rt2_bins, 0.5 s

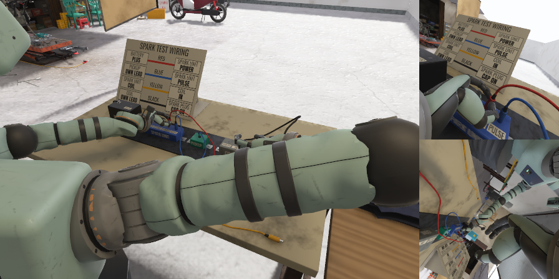R 409 -425 181, 92 31 -26, -32 95 0, 36, tips 12 15 104, 18 64 105, 3 64 105. L 683 -165 63, 31 -82 -48, -93 -36 1, 2, tips 14 -28 90, 17 -47 91, 6 -38 52. Base. Camera -166 -334 572, 82 2 -57, 3 -100 1

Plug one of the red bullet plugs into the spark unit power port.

0 128 128 128 128 128 128 140 128 128 128 128 128 128 128 128 128 129 131 124 128 128 128 255 129 125 126 128 130 126 128 128 128 128 128 128
